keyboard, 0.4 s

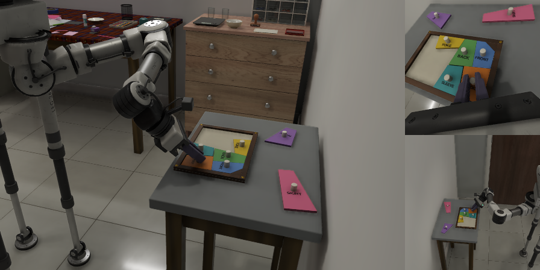R 7 471 763, 68 72 16, 23 0 -97, 12. Base. Camera 1262, 2 48 88, 100 -3 0

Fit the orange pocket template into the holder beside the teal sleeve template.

> z16
